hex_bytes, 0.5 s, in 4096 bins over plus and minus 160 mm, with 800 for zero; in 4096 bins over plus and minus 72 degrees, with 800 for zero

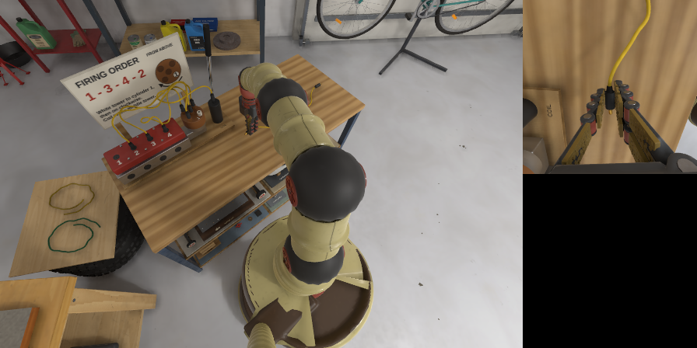R -47 881 714, -2 100 -1, 69 1 -72, 15. Base. Camera 956, 0 88 47, 100 0 0

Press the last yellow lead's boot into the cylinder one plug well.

1D98126937808D5717FFF800800800
